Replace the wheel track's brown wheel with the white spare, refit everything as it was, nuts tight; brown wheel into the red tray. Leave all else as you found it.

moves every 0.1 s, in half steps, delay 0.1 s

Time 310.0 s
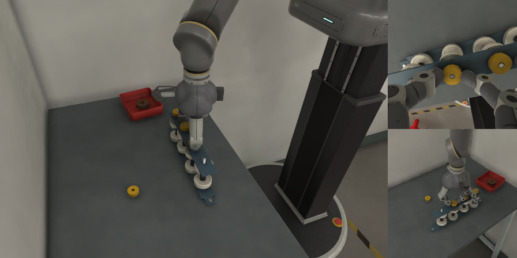C539 R502623396500600500494500600024t500475675i530595676m500522677r470595676e549466393

R499498502t500496500m500504500
R500484500500500500500t500494500i500515492m500506500r500514492
R498468499500496500500t500494500i500520489m500505501r500517491
R486460493500478500500t500496500i500523486r500520488
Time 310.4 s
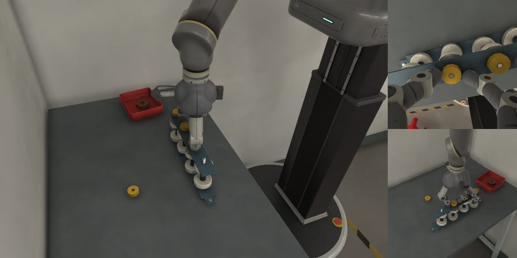C539 R502622396500600500494500600032t500471676i530597675m500526677r470597675e550466393

R471462483500456500500t500499500i500516489r500516489
R450484471500430500500i500510491r500513490
R437512465500410500500i500506495
R432530461500404500500i500504496r500505496
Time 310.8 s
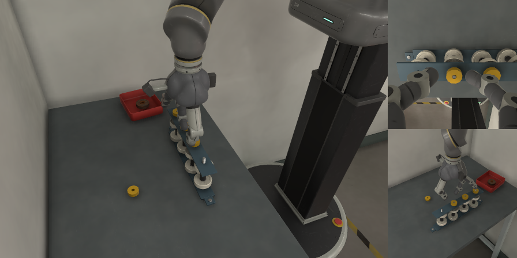C539 R494615391500600500453500588038t500468676i530621661m500529678r470621660e546465396

R430538460500402500500
R432540461500400500500i500504496
R432542461499402502500i500505496
R430546460497402501500i500503497r500501499
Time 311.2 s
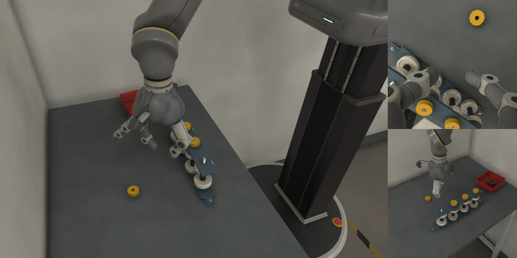C539 R479623383500600501405500531038t500468676i530621660m500529678r470624658e533477399

R432550461497404501500i500504497
R441552465499418502500i500501499
R456552473499436502500
R475546483499462502500r500502498
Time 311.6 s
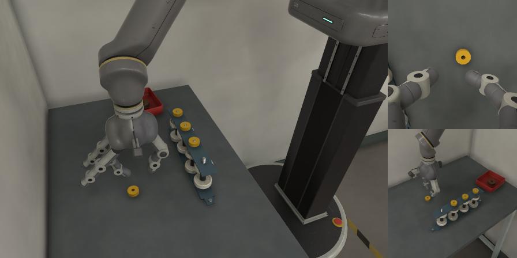C539 R466633375500600501405501470038t500468676i530626656m500529678r470623658e524489402

R490538493499484502500
R498520499i500502498
hold
Ri500503497
